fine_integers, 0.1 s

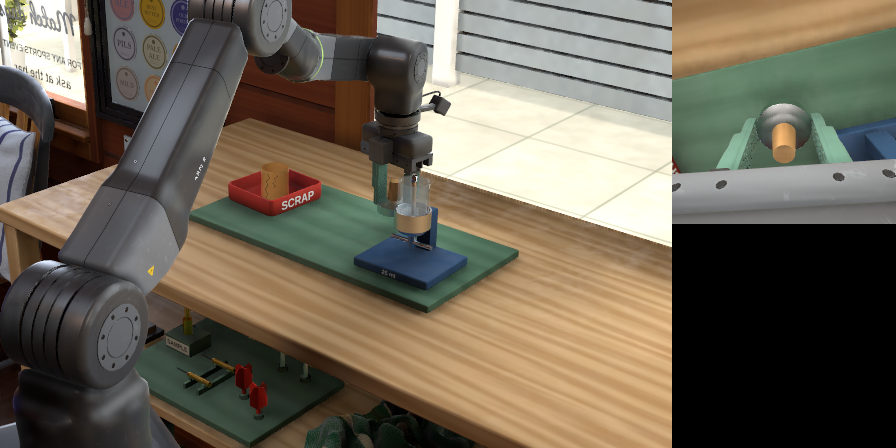R 658 325 58, 0 0 -100, 25 -97 0, 53. Base. Camera -195 -1047 754, 44 80 -41, 88 -47 1
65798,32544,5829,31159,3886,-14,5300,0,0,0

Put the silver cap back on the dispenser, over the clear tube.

65309,30995,10889,31164,3885,-14,4307,-4,-4,0
